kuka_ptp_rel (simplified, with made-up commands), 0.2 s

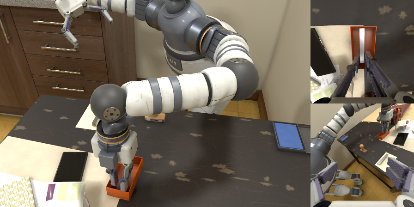R joints 125 52 113 106 141 72 -21, 365 -55 213, -20 82 -54, 95 2 -32, 120. L joints 142 49 68 72 -75 -91 61, 517 352 38, 0 0 -100, -64 77 0, 15. Torso joints 324. Camera 670 713 576, -45 -64 -63, -82 57 0

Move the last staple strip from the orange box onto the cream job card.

L: PTP_REL {A1 -0.69, A2 0.30, A3 -0.55, A4 0.71, A5 -0.19, A6 1.30, A7 0.27}
